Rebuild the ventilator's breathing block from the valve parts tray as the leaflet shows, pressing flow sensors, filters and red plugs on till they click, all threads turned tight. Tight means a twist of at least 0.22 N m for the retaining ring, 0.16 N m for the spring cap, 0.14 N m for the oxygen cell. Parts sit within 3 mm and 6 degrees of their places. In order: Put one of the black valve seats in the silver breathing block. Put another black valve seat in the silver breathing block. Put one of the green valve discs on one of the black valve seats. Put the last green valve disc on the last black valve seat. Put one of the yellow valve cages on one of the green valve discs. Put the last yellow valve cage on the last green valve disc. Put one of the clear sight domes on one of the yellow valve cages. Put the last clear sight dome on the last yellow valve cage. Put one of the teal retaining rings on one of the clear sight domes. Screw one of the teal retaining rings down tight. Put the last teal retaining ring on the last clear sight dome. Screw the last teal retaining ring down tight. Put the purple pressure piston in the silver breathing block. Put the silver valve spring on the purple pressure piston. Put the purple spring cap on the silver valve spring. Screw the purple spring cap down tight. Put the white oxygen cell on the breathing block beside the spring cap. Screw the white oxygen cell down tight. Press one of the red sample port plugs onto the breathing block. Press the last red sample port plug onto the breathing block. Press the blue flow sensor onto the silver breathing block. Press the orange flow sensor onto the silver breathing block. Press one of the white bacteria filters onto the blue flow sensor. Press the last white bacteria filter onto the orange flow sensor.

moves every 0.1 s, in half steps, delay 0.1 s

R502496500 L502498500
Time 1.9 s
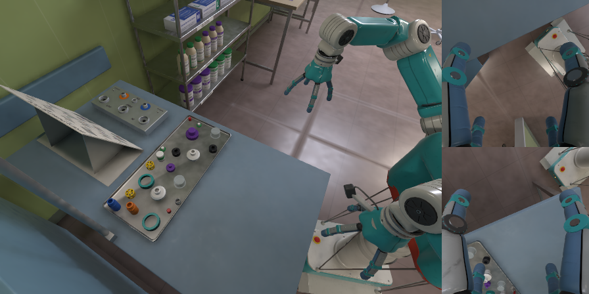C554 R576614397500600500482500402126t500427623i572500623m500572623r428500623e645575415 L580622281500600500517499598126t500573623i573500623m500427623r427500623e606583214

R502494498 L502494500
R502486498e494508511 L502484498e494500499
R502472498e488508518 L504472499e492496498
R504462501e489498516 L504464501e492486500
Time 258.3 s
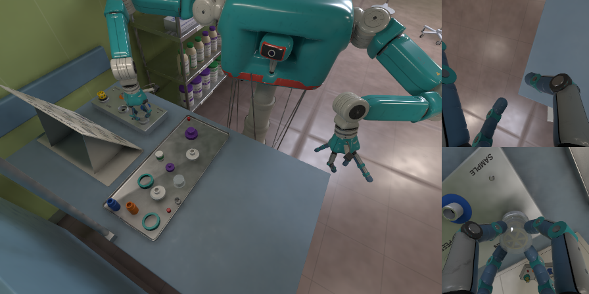C554 R417658412500600500464500407034t500477624i524500623m500525624r476500623e409572477 L599642341521592467412503452035t500525624i596500608m500476623r404500608e661593368

Rt500497500i502500500m500503500r497500500
Rt500497499i503500499m500504499r496500499
Rt500493499i508500499m500507499r493500499
Rt500494500i506500500r495500500
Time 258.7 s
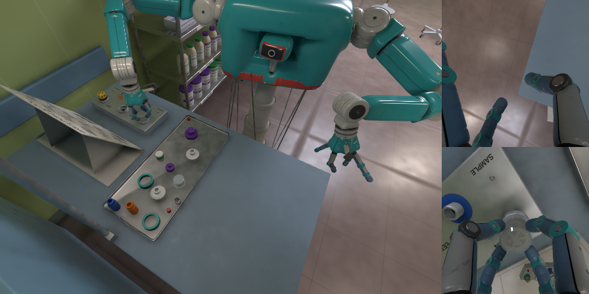C554 R417658413500600500464500407041t500473623i527500623m500528624r473500623e409572477 L599642341521592467412503452035t500525624i596500608m500476623r404500608e661593368

Rt500496500m500503499
R502492500m500501500
R503470496
R508446489500498500500t500498500i501500500m500501500r498500500
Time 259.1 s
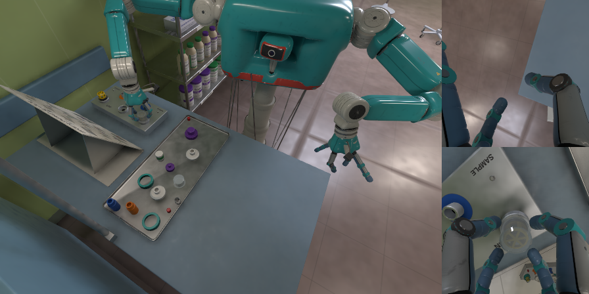C554 R417657412500600500464500407051t500468623i532500623m500532623r469500623e409570477 L599642341521592467412503452035t500525624i596500608m500476623r404500608e661593368

R526448462500488500500m500501500
R545466432500478500500t500499500i501500500
R555484413500474500500
R557494410500474502500
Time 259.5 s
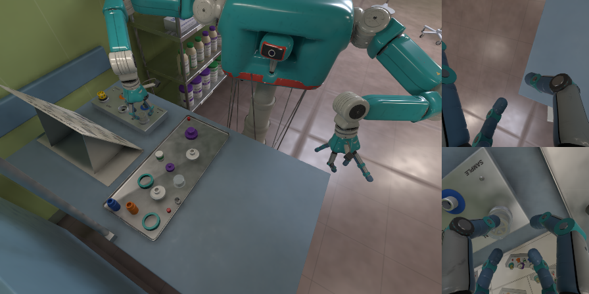C554 R424648402500600500474500403053t500467623i533500623m500533623r467500623e408579468 L599642341521592467412503452035t500525624i596500608m500476623r404500608e661593368

R561498411500474502500
R559500412498474500500
R559502412498474500500
R557502412500474500500
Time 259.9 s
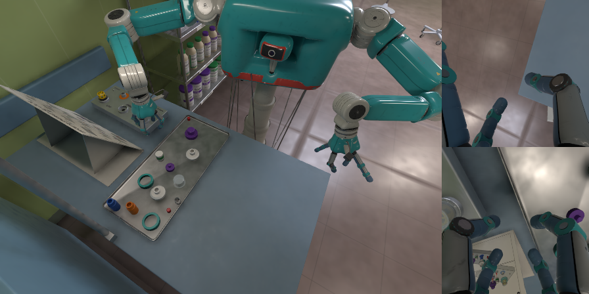C554 R437648382500600500493500400053t500467623i533500623m500533623r467500623e413593447 L599642341521592467412503452035t500525624i596500608m500476623r404500608e661593368

R559502412500474500500
R559502412498474502500
R559502412498474502500
R559502412500476500500
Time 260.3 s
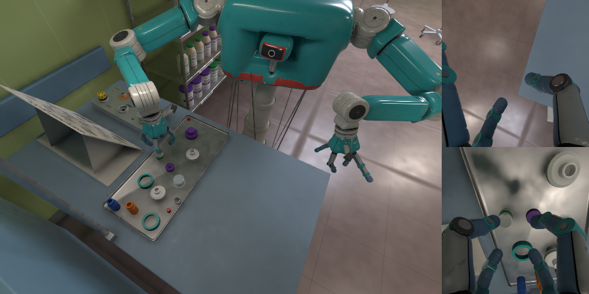C554 R449650362500600500513500401053t500467623i533500623m500533623r467500623e423599426 L599642341521592467412503452035t500525624i596500608m500476623r404500608e661593368

R557510414498476500500
R553518421498476500500
R536530446498482502500
R519538475
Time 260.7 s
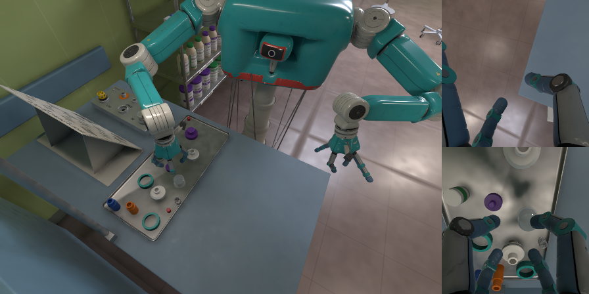C554 R461653344500600501530500405053t500467623i533500623m500533623r467500623e436600411 L599642341521592467412503452035t500525624i596500608m500476623r404500608e661593368

R506526493498498500500
hold
hold
R502496502500500500500
